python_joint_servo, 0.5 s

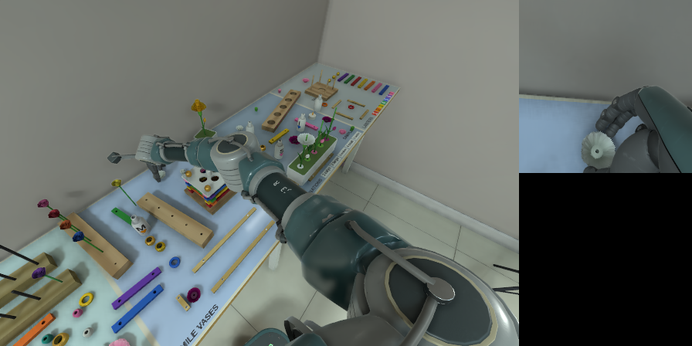R joints 75 7 -100 36 59 -43 65, 774 -30 25, 4 14 -99, 97 -24 1, 42, tips 16 13 125, 24 70 126, 6 71 126, -9 40 66, -22 39 60. Torso joints 711. Base. Head -34 49. Camera 120 -46 629, 54 -37 -75, -56 -83 0
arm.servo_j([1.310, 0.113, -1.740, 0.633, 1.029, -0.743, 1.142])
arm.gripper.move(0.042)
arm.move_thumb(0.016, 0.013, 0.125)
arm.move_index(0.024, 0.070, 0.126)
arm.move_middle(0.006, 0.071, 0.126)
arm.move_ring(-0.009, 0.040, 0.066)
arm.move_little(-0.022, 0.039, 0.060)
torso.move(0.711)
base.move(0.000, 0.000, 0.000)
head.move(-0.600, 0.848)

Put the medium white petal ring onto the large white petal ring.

arm.servo_j([1.400, 0.209, -1.769, 0.809, 1.076, -0.790, 1.138])
arm.gripper.move(0.025)
arm.move_thumb(0.016, 0.021, 0.124)
arm.move_index(0.023, 0.067, 0.125)
arm.move_middle(0.006, 0.065, 0.124)
arm.move_ring(-0.010, 0.040, 0.063)
arm.move_little(-0.021, 0.040, 0.058)
torso.move(0.710)
